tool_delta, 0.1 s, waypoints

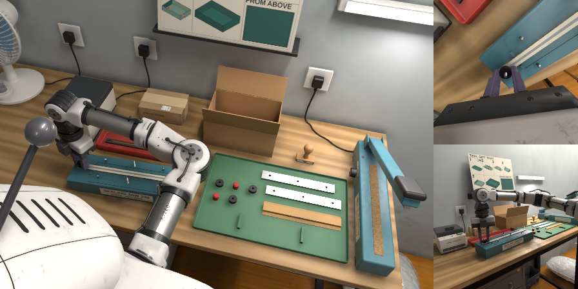R -362 868 699, -1 100 -1, 82 0 -57, 25. Base. Camera 945, 4 74 67, 100 -5 0

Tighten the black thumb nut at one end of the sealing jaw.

R500500500499501608490 B500500500
